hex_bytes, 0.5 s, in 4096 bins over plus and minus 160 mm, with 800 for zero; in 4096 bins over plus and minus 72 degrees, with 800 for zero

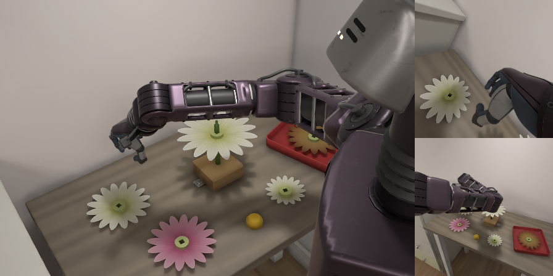R -192 677 756, 1 100 0, -74 0 67, 21, tips 13 16 90, 14 63 91, 5 37 62, -8 34 55, -18 33 50. Base. Camera 819, -2 64 77, 100 4 0

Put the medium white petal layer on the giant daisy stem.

9EC8DFC8E8017FF7F1BD6800800800800800800800800800800800800800800800800800800
